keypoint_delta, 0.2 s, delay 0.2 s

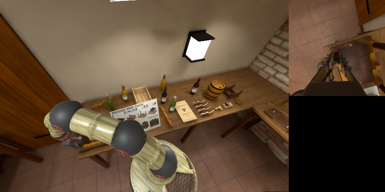R -521 948 285, 1 100 0, -3 0 100, 19. Base. Camera 1867, 0 76 65, 100 0 0

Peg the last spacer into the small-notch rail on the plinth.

R502503504500500518501500480 B500500500
